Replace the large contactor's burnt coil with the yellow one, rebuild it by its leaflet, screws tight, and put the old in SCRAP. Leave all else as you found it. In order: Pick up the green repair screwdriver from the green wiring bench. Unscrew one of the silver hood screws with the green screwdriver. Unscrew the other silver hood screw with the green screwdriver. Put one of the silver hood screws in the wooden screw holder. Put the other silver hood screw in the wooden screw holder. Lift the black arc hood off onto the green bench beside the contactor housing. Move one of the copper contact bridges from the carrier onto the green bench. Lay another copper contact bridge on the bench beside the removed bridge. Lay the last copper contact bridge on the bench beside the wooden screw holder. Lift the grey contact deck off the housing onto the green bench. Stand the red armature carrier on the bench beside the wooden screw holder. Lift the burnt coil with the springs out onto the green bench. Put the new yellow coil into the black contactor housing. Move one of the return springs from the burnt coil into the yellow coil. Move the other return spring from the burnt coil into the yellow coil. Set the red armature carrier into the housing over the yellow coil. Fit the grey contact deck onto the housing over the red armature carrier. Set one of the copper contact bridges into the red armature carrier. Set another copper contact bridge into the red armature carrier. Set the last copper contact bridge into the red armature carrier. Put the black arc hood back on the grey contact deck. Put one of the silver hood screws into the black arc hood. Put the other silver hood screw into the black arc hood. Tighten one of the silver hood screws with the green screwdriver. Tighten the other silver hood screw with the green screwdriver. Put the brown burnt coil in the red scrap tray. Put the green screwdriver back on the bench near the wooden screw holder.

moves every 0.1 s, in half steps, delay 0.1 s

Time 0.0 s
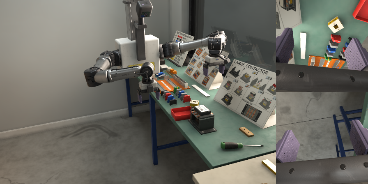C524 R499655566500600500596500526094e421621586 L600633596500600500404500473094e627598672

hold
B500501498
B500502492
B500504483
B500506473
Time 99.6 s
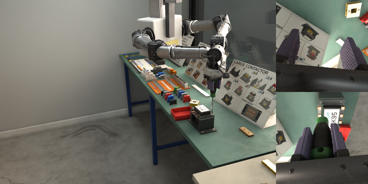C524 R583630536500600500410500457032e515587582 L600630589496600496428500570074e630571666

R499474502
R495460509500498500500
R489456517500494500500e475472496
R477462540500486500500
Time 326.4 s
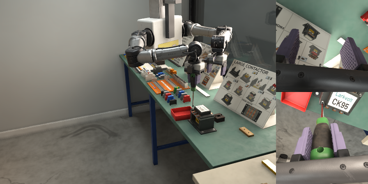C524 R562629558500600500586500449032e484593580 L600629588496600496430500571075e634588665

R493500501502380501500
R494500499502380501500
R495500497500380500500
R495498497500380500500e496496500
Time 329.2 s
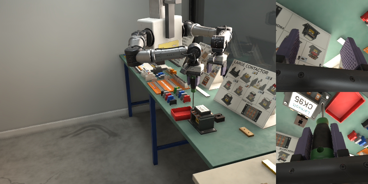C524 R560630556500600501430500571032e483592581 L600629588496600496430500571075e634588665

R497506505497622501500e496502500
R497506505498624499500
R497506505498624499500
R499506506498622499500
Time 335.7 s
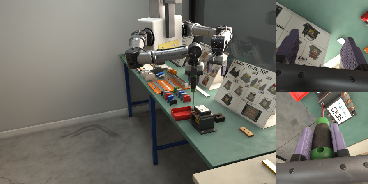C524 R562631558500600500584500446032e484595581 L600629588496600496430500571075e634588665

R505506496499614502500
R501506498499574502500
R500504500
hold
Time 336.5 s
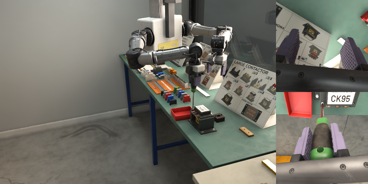C524 R563629558500600500550500413032e485595581 L601629588496600496430500571075e634588665

R495494502500406500500e494488499
R495498502500384500500
R495498502500380500500
R493502501500380500500
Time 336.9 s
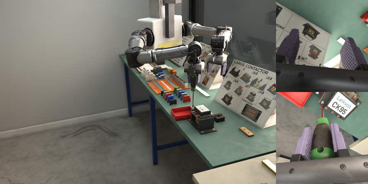C524 R561629559500600500598500480032e484594581 L601629588496600496430500571075e634588665

R494500499500380500500e496494500
R495500497500380500500
R496498495500380500500
R496500495499378502500
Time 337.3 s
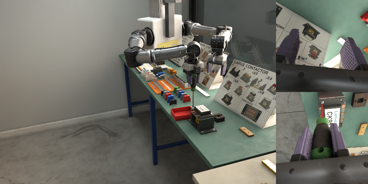C524 R560629558500600500584500555032e482594581 L600629588496600496430500571075e634588665

R496500495499378502500e498492499
R498500495500380500500
R499498493502380501500
R501498494502378501500
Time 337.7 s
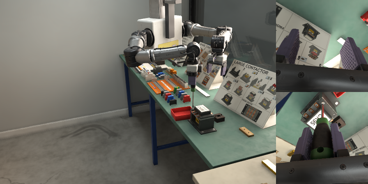C524 R560629557500600500509500600032e482593581 L600629588496600496430500571075e634588665

R503500495500378500500e500494500
R505500496500380500500
R505498494500380500500
R506500497500380500500
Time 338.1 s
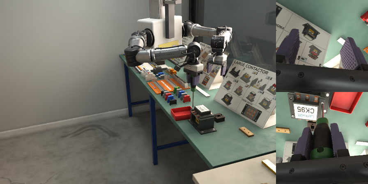C524 R560629556499600500427499569032e484592580 L600629588496600496430500571075e634589665

R505500498500380500500e504496500
R505500498500380500500
R505500498500380500500
R505500503500378500500e500496500
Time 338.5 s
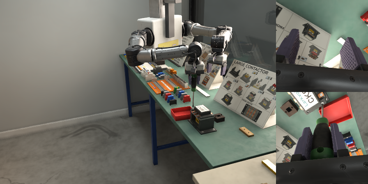C524 R562629555499600500401499487032e485592580 L600629588496600496430500571075e634588665

R506500505500386500500
R504508502500428500500
R500514500502482501500
R496512498502546501500
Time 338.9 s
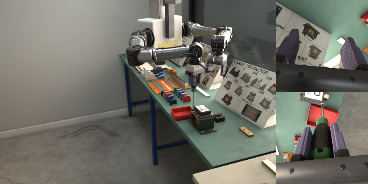C524 R562630556500600500419500442032e485592580 L601629588496600496430500571075e634588665

R495508497500596500500
R494506499500618500500e496500500
R494506499498622499500
R493506501498622499500
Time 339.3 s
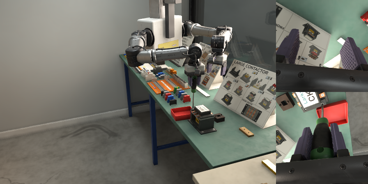C524 R561631555500600500401500512032e484592580 L600629588496600496430500571075e634588665

R495506502500622500500
R494506503500622500500e496502500
R495506504498622499500
R495506504498622499500
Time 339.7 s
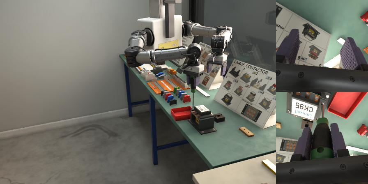C524 R560631556500600500447500585032e483593581 L600629588496600496430500571075e634588665

R497506505500624500500
R499506506500624500500e493502501
R501506507497622501500
R501506507497622501500
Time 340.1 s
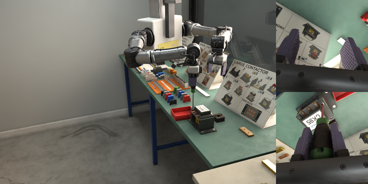C524 R560631558500600500544500590032e482594581 L600629588496600496430500571075e634588665

R502506505498622499500
R503506504500622500500e500500500
R505506503500624500500
R505506503499624502500
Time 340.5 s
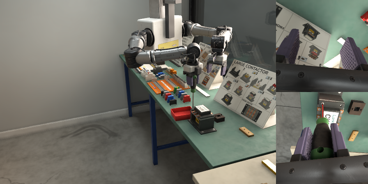C524 R561631558500600501595500532032e483594581 L600629588496600496430500571075e634589665

R505506503497622501500
R504506500498622499500
R505506498500624500500e504500500
R505506496500624500500
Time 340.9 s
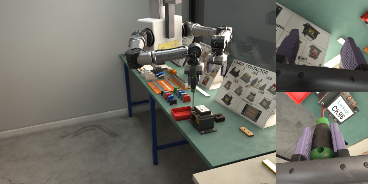C524 R562631558500600500584500446032e484595581 L600629588496600496430500571075e634588665

R505506496500614500500
R501506498499572502500
R500506500499528502500
hold
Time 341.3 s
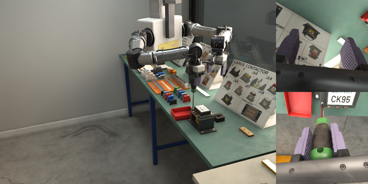C524 R563631558500600500544500410032e485596581 L601629588496600496430500571075e634588665

hold
R499496502
R499488502500492500500
R496488503500450500500
R495494502500406500500
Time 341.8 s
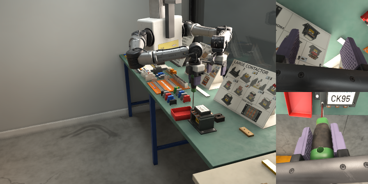C524 R562629558500600500557500418032e485595581 L600629588496600496430500571075e634588665

R495500502500386500500e496494500
R495500502500380500500
R495500502500378500500
R494500499502380501500
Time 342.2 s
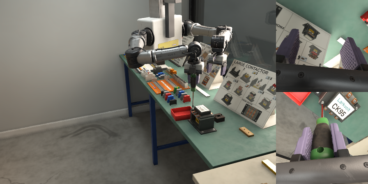C524 R561629559500600500600500492032e483595581 L601629588496600496430500571075e634588665

R493500496502380501500e491492500
R494500495500380500500e491490500
R496498495500380500500e493494501
R497496496500380500500
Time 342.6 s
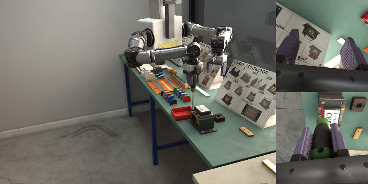C524 R560629558500600500577500564032e482593581 L600629588496600497430500571075e634588665

R498500495500380500500
R499500493500378500500
R501500494500378500500
R503500495500380500500e500492500
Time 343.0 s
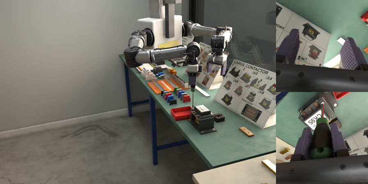C524 R560629557500600500497500600032e482594581 L600629588496600496430500571075e634588665

R505500496500380500500
R505498494500380500500
R506498497500380500500
R505500498500378500500e507494499
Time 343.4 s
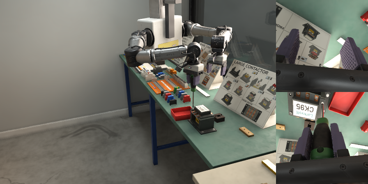C524 R561629556500600500420500561032e484593580 L600629588496600496430500571075e634588665

R505500498500378500500
R507500499500380500500
R505500503500380500500
R504500505500388500500
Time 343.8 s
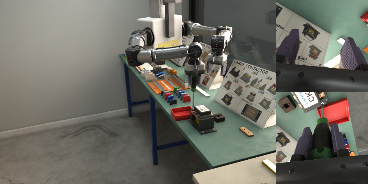C524 R562629556500600500406499465032e485592580 L600629588496600496430500571075e634588665

R504508502500428500500e500500500
R502516501500482500500
R498512499500546500500
R495506497500594500500
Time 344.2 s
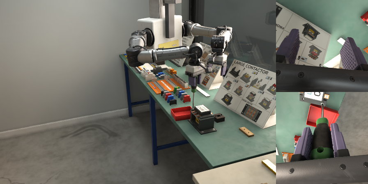C524 R562631556500600500418499442032e485593580 L601629588496600496430500571075e634588665

R494506499500618500500e496500500
R494506499500622500500
R493506501500622500500
R492506503498622499500
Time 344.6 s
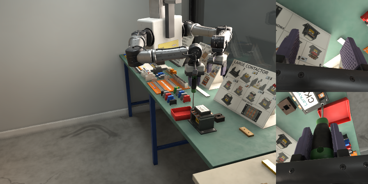C524 R561631555499600500406499533032e484593580 L600629588496600496430500571075e634588665

R494506503498624499500e488502501
R495506504500624500500
R495506504500624500500
R497506505498622499500
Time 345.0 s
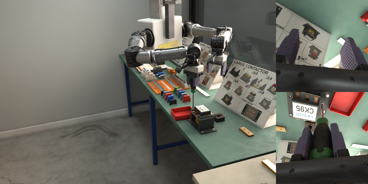C524 R560631556499600500467499595032e483594581 L600629588496600496430500571075e634589665

R499506506498622499500
R501506507498624499500e500502500
R502506505498624499500
R502506505498622499500
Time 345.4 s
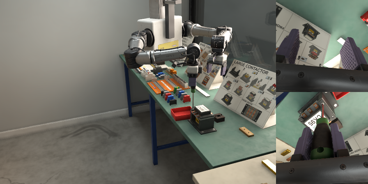C524 R560631558500600500544500590032e482594581 L600629588496600496430500571075e634588665

R503506504500622500500e500504500
R505506503500624500500
R505506503499624502500
R506506501497622501500
